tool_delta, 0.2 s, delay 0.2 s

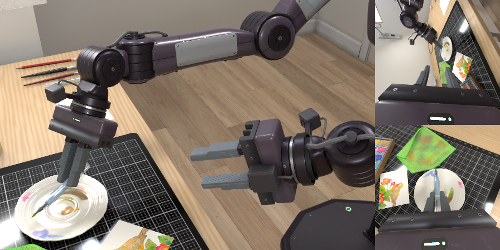R -214 554 596, -29 80 -52, -87 1 50, 12. L 25 439 492, -89 36 28, 33 93 -14, 40. Camera 622, 0 59 81, 100 0 0

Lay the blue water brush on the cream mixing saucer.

R487503519497500501496 L500500500500500500500
